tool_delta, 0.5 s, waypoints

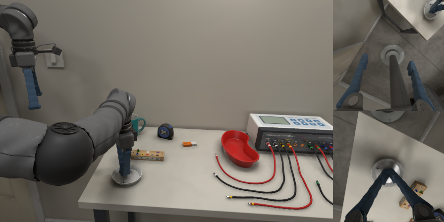R -134 501 644, 1 100 -1, -48 1 88, 0. L -442 272 729, 0 100 0, 43 0 -90, 124. Camera 1347, 1 39 92, 100 -2 0

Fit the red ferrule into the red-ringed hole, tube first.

R498500500499501589499 L500500500
